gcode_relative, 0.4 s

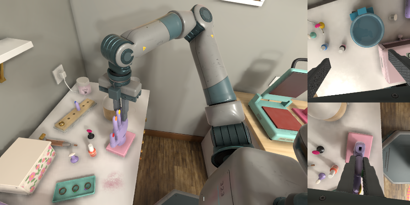R 472 -244 177, 0 0 -100, -99 13 0, 15. L 615 389 268, 0 0 -100, 0 -100 0, 128. Base. Camera 326 99 593, 7 -74 -67, -97 -20 12

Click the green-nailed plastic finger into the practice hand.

T1 G91 G1 X-0.3 Y-0.4 Z0.1 A0.0 B0.0 C0.0 S38.2
